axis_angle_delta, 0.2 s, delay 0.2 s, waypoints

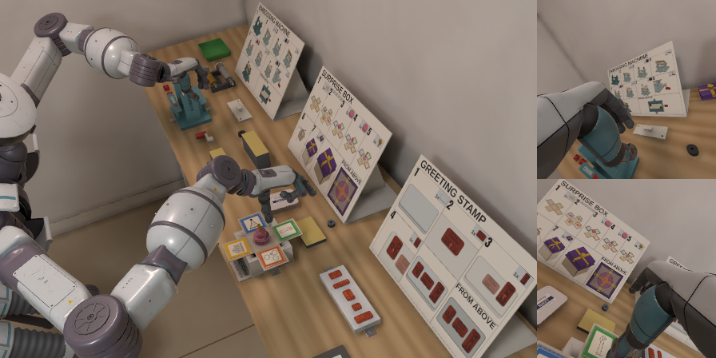R 794 -333 1000, 28 -1 -96, 96 -1 28, 79, tips 21 -11 152, 21 121 154, 9 55 92. L 740 295 1042, 31 14 -94, -71 -62 -33, 29, tips 20 -28 153, 33 -76 155, 10 -78 156. Camera 441 -1375 2011, 21 74 -64, 92 -38 -12

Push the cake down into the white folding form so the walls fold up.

right position: 0.0 0.0 -1.0; rotation: 0.78 -0.31 -0.55 0.3; gripper: 8.3; thumb: 0.0 -0.2 0.0; index: 0.0 0.8 -0.2; middle: 0.0 0.0 0.0
left position: 0.0 0.0 0.0; rotation: -0.97 -0.24 0.03 0.7; gripper: 2.9; thumb: 0.0 0.0 0.0; index: 0.0 0.0 0.0; middle: 0.0 0.0 0.0
